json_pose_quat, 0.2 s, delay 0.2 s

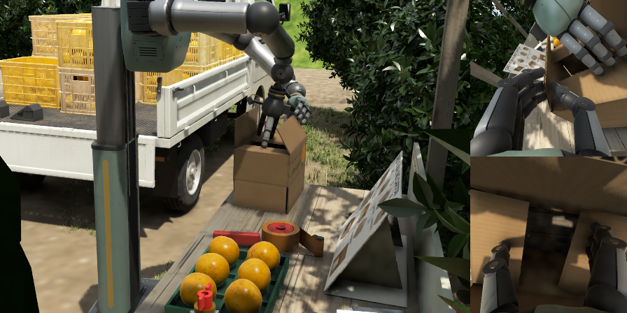R 429 -29 213, -20 -1 -98, -5 100 0, 126, tips 0 -74 145, 23 73 147, 0 73 147, -23 73 147. L 532 74 264, 3 -97 -25, -73 15 -67, 2, tips 0 9 144, 23 -15 148, 0 -11 147, -23 -8 147. Base. Camera 534 -1872 683, -11 95 -28, 99 12 3
{"right": {"position": [0.429, -0.029, 0.213], "rotation": [0.102, 0.023, -0.994, 0.001], "gripper": 0.126, "thumb": [0.000, -0.074, 0.145], "index": [0.023, 0.073, 0.147], "middle": [0.000, 0.073, 0.147], "ring": [-0.023, 0.073, 0.147]}, "left": {"position": [0.532, 0.074, 0.264], "rotation": [0.231, 0.321, -0.723, 0.566], "gripper": 0.002, "thumb": [0.000, 0.009, 0.144], "index": [0.023, -0.015, 0.148], "middle": [0.000, -0.011, 0.147], "ring": [-0.023, -0.008, 0.147]}, "base": [0.000, 0.000, 0.000]}

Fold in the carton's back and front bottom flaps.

{"right": {"position": [0.430, -0.030, 0.250], "rotation": [0.103, 0.023, -0.994, 0.001], "thumb": [0.000, -0.072, 0.146], "ring": [-0.023, 0.070, 0.148]}, "left": {"position": [0.517, 0.076, 0.246], "rotation": [0.146, 0.241, -0.731, 0.621], "thumb": [0.000, 0.011, 0.145], "index": [0.023, -0.008, 0.146], "middle": [0.000, -0.009, 0.146], "ring": [-0.023, -0.010, 0.147]}}
